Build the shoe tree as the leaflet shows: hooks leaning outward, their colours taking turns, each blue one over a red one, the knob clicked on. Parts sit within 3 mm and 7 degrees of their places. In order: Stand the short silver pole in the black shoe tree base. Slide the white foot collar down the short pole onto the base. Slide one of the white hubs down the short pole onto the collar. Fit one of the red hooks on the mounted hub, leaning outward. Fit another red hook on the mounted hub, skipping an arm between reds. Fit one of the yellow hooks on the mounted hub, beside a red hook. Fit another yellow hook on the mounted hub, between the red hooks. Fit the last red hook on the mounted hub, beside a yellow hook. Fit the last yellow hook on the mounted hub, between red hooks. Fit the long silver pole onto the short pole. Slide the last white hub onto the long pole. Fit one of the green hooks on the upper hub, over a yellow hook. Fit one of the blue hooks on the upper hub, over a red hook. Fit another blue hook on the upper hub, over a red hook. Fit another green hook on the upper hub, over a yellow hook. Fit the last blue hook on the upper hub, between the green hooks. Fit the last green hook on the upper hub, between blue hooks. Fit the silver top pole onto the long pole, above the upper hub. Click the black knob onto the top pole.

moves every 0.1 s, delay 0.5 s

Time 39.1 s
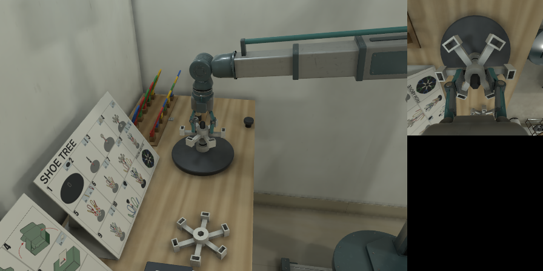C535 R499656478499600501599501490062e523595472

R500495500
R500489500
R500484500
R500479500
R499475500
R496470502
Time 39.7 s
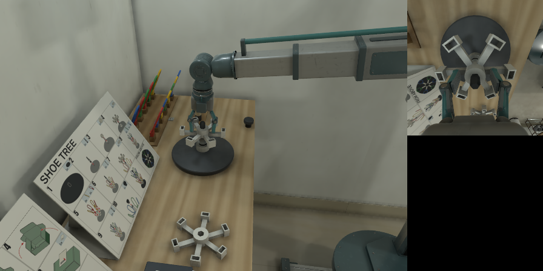C535 R499655478499600501599501490062e523595472

R491468505500500501462
R482469511500500504500
R473474517501501509500
R460481526502501515500
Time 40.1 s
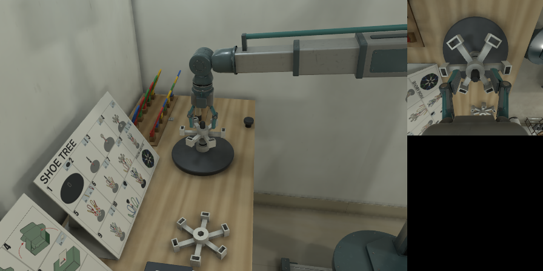C535 R499649478499600501599501490062e523589472

R450488532502502520500
R441496537503502524500
R439501538503502525500
R447507531502501521500
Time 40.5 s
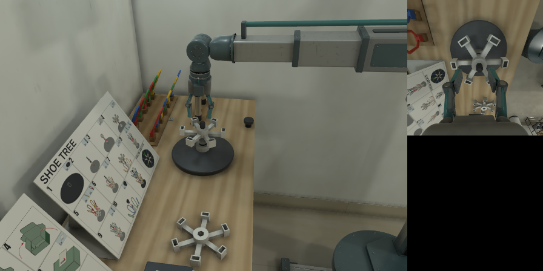C535 R493638482494600501599506489035e521581474

R459510523502501515500
R474512514
R485512507
hold
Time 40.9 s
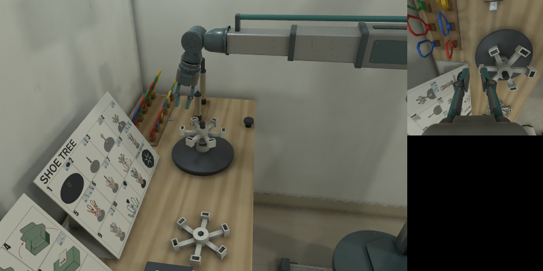C535 R477637492472596504595528488024e516580482

R498505500500500501500
hold
hold
hold
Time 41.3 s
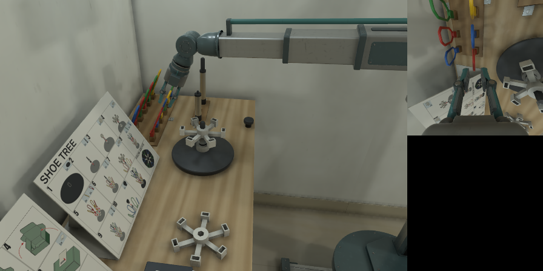C535 R465640498460592506591540488024e512586487

R499503501
R497507501500501500500
R495512501
R493515501
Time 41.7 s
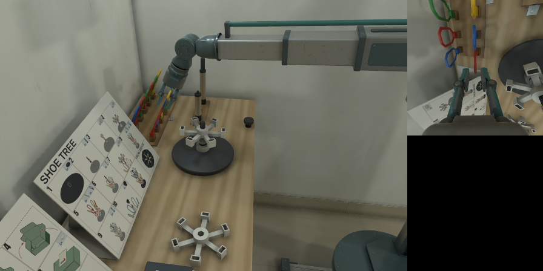C535 R465641498460591506590541488024e512587487

R493516501
R492516501
R494513501
R496510500
R498506500
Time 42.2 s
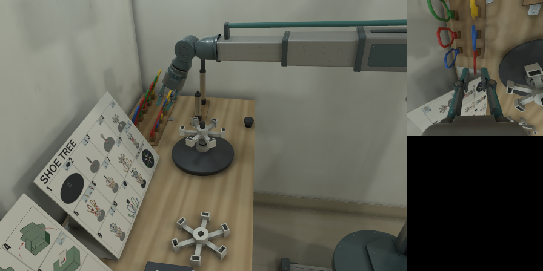C535 R464644498460591506590541487024e511590487

hold
hold
R500500500500500500476
hold
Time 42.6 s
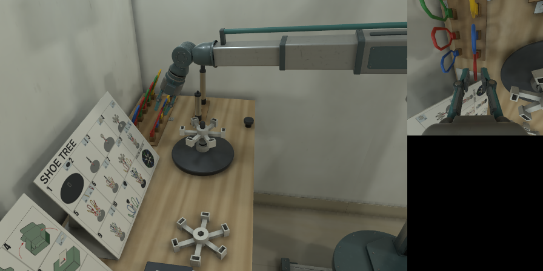C535 R462649498460591506590541487024e508594488

hold
hold
hold
hold
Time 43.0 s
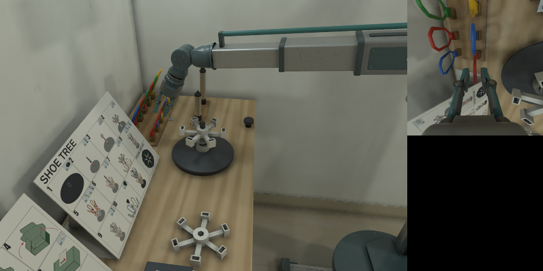C535 R462650498460591506590541487024e508594488

hold
hold
R500497500
R500494500
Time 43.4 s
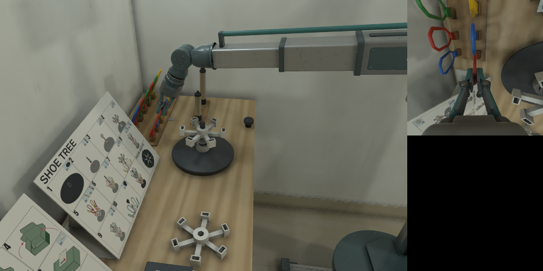C535 R462650498460591506590541487006e508594488

R500488500
R500483500
R501475499499505499500
R501468497497511497500
R503461491495521495500
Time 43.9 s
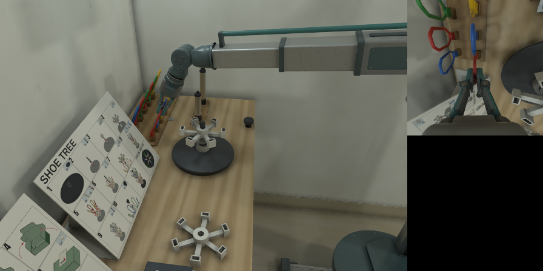C535 R462649498460591506590541487005e508594488

R506459486493529493500
R509462480492536492500
R510467476493539492500
R511472474494540492500
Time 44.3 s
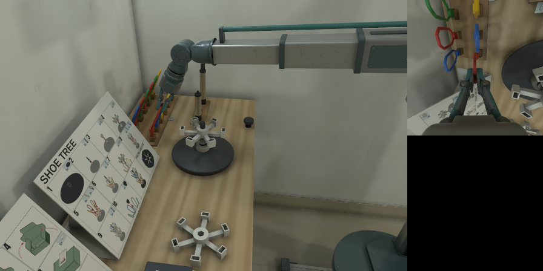C535 R462642498461592507590540483005e508587487

R511475473495541493500
R512477473497541493500
R512478474498542494500
R512480473500542494500
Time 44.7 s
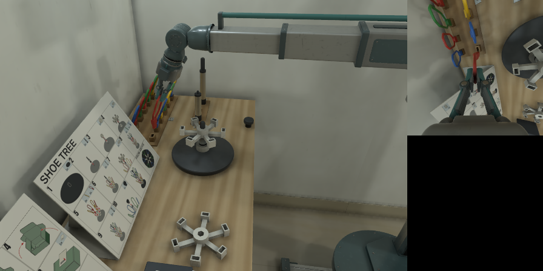C535 R464630494470595510583531454005e505574480

R513480473501542495500
R514483471503542496500
R516485470504542496500
R517489467506542497500
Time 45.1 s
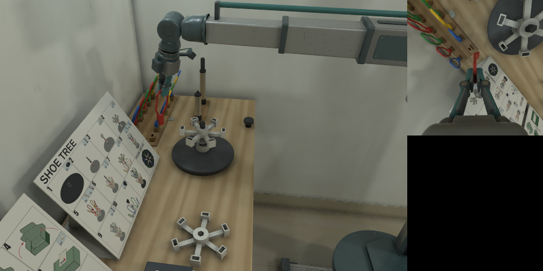C535 R468622485484597516555522420005e501566469

R518493465507542497500
R519499461509542498500
R520504460510540498500
R518510464509533499500
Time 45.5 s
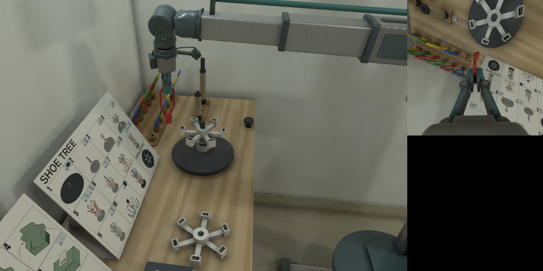C535 R473615474500597523508522403005e497561458

R514514472507524499500
R509514483505514500500
R504513491502507500500
hold
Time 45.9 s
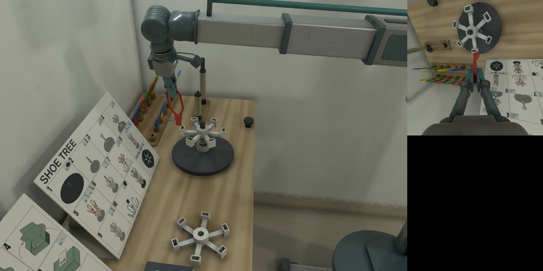C535 R479614462515595528464531412005e495561445

R500504500
hold
hold
hold
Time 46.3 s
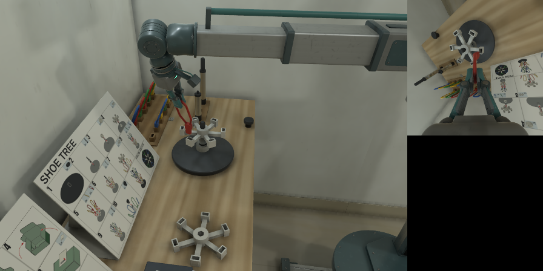C535 R482618455522593530446537425005e495566437

R499502499
R499503499501500500500
R499506499
R500508500
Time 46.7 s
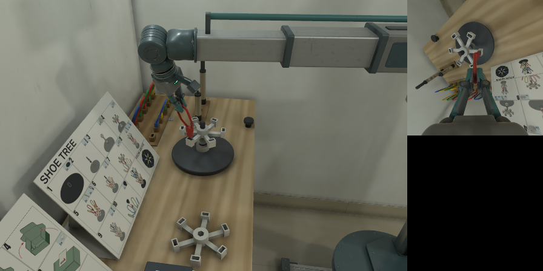C535 R482619455522593530445537425005e495567437

R500510500
R500510501
R500510500
R500510500
R500509500
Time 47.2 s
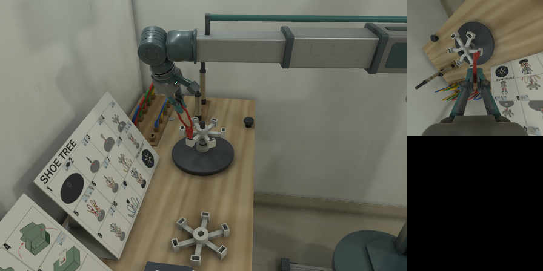C535 R482621455522593531446538425005e495568437

R500507500
R500504500
R500502500
hold
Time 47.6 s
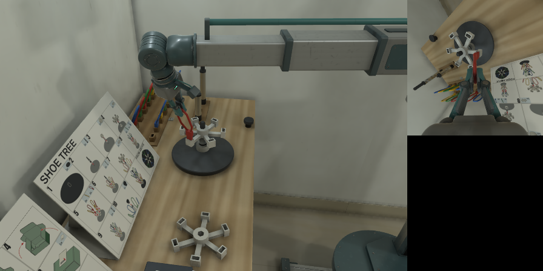C535 R482624455522593531446538425005e495571437

hold
R500500500500500500518
hold
hold
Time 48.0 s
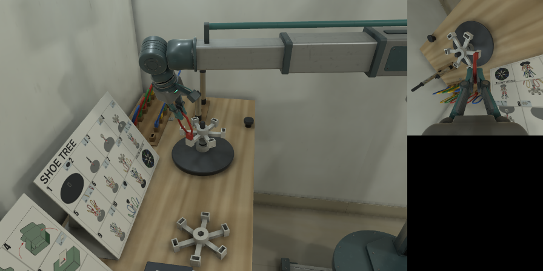C535 R482626455522593531446538425005e495573437

hold
hold
hold
hold
R500498499
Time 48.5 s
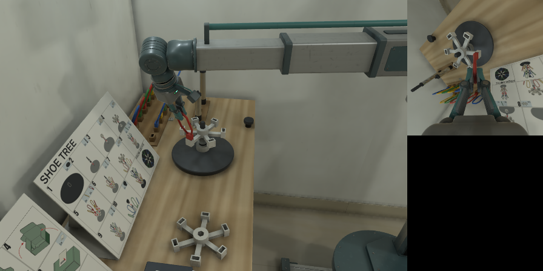C535 R482626455522593531446538425018e495573437

R499495498
R498490497
R496486495
R496483494
R495482495
R494483500
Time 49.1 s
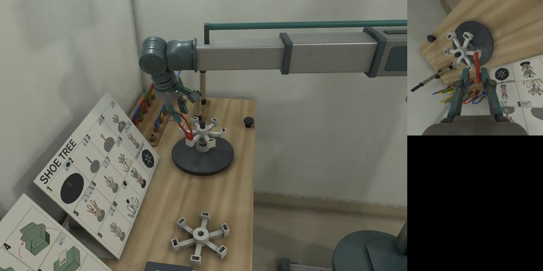C535 R482626454522593531446538425024e495573437

R492485508
R487488524500502501500
R481490541500504503500
R476493557499508508500
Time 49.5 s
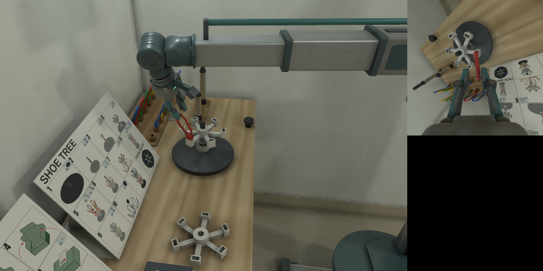C535 R481621453522593531446538425024e494568435

R473496565499512512500
R473498570498517517500
R474501571498520520500
R476505572496523522500
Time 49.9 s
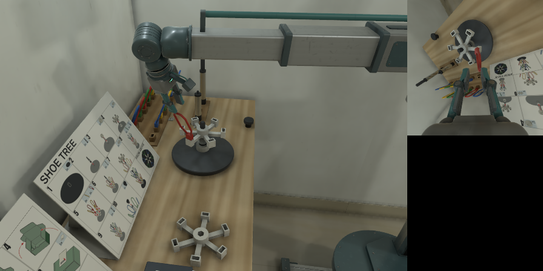C535 R477616459521593531444537426024e490564441

R478510572495525523500
R480517572493527523500
R482523572491528524500
R484527571490528523500
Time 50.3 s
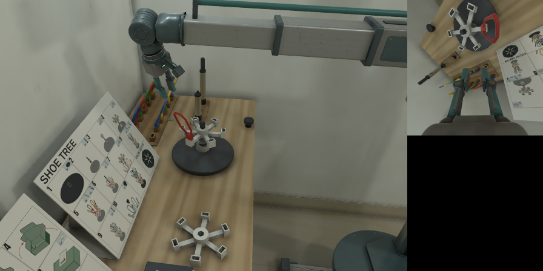C535 R469615478513596527430528434024e487562462

R485529571489527523500
R485528570488525521500
R485528570487524520500
R484528571487522517500
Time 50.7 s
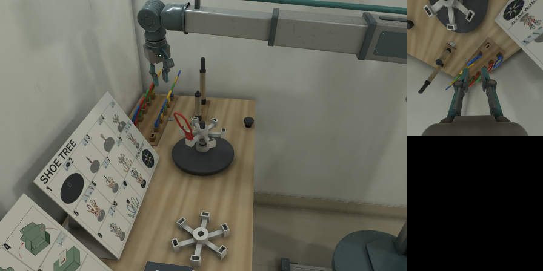C535 R461620504492598519408500460024e490565487

R484528569488519515500
R486526556491514511500
R488522540494509508500
R491517522
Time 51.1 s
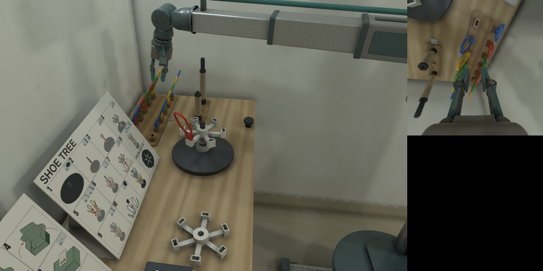C535 R457628524475596512404477487024e495574512

R494513510
R496508503
hold
hold
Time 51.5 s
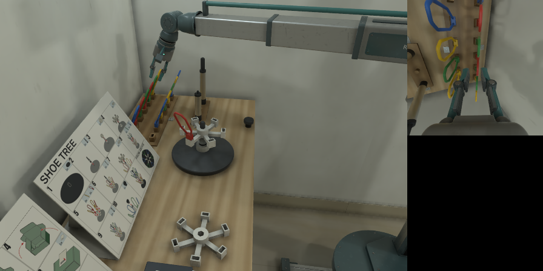C535 R452638547461592505409461512024e496584532

hold
R499504500
R497507500500501499500
R495512500
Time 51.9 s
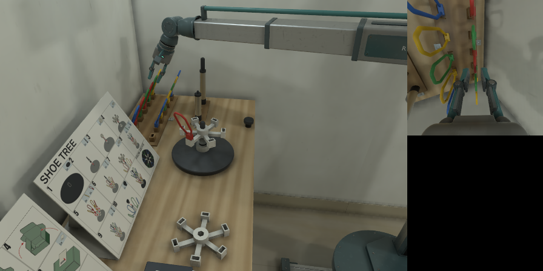C535 R450641549460591505410459513024e495587535

R494514501
R493517501500500500500
R493517501
R494514500
R496509500
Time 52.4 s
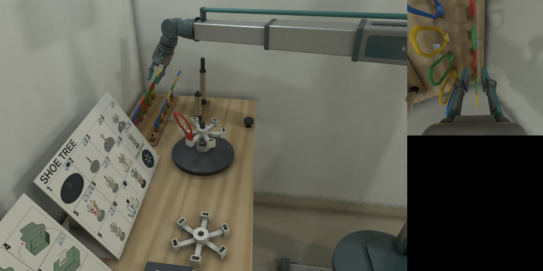C535 R449643550460592506409460514024e494589535

R498504500
hold
R499501500500500500476
hold
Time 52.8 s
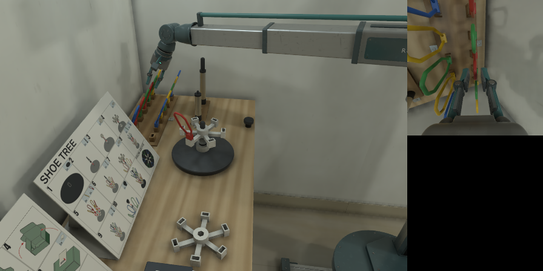C535 R447648550460592506409460514024e491594535

hold
hold
hold
hold
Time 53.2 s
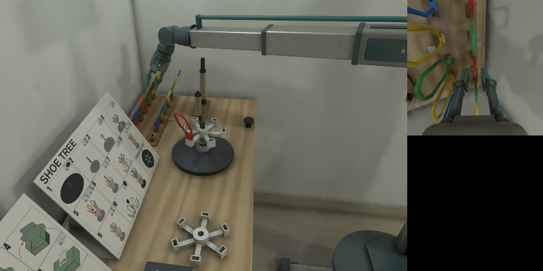C535 R446650550460592506409460514024e491595535

hold
hold
R500497500
R500494500
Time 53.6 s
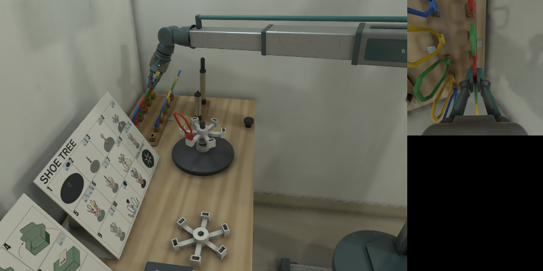C535 R446650550460592506409460514005e491595535

R500489500
R501483500
R501476500501498499500
R501468500502494498500
R502458499503486496500
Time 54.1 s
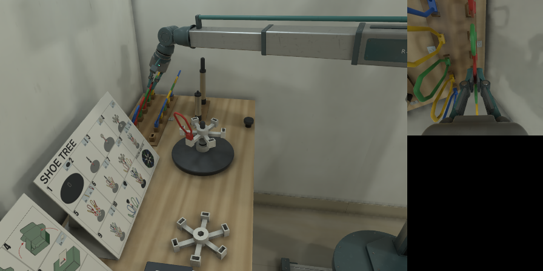C535 R446649550460592506409460514005e491594535

R503448498504478493500
R505442496505470491500
R508440494505465490500
R513444490505462490500
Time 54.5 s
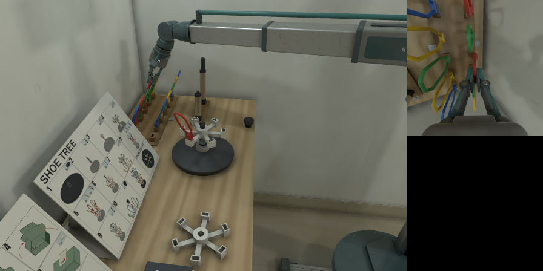C535 R446642550461592506409461512005e491588535

R517449486504460490500
R523459480502460491500
R527468475501459491500
R530478469500459492500
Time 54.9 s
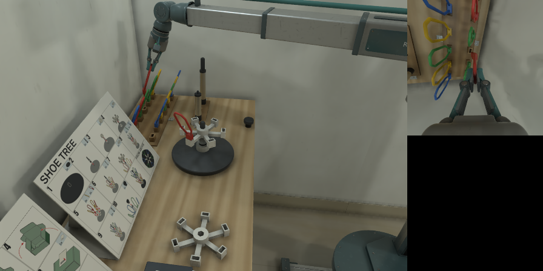C535 R448622548469595499407470477005e488571537

R532486465499458493500
R532493461497457494500
R531497459495457495500
R531501459494458496500
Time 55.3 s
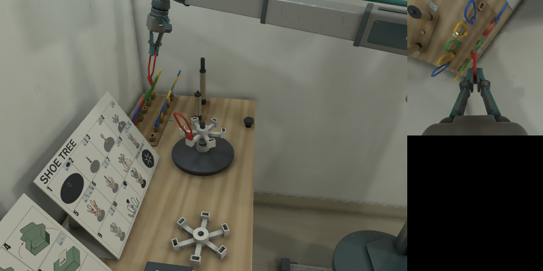C535 R455610543480598492421479442005e488556536

R531504458493459497500
R533507456492459498500
R535509454491460499500
R536513454490462500500
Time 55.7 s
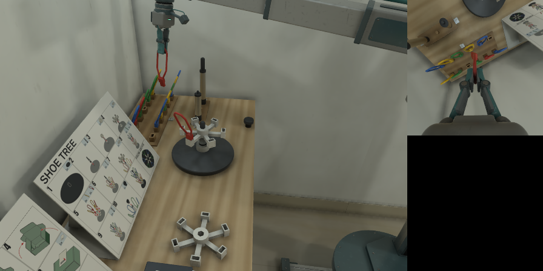C535 R466606529495598482462482410005e491552529

R535517456490465500500
R529523465491472501500
R521526476493480500500
R511524488495488500500
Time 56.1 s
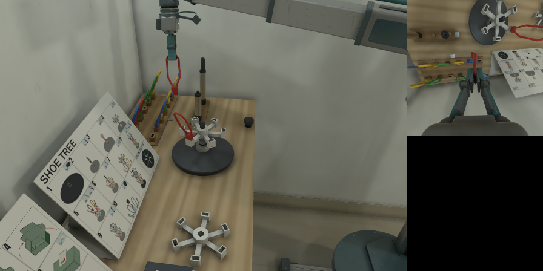C535 R476608517506597475500475403005e495555520

R505518495
R501511499
hold
hold
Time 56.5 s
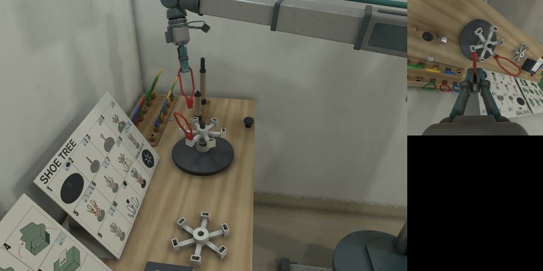C535 R486616504515594468534465413005e500562512

R500500500
hold
hold
R502502502499500501500
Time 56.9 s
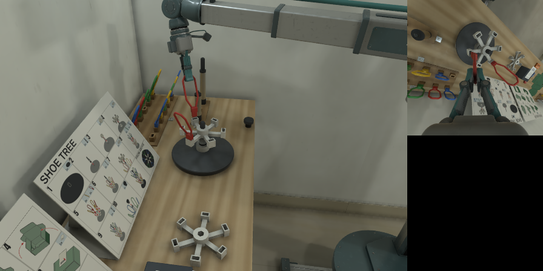C535 R487619503517593467537463415005e500567512

R504504503498501502500
R504507503
R502509502
R500510501
R500511501
R500511500500499500500
R500511500
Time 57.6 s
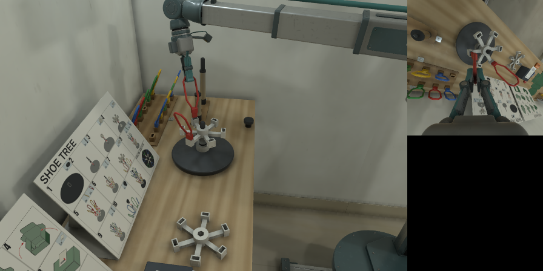C535 R488621504515593466537463415005e502568513

R499509499
R499506500500499500500
R499504500
hold
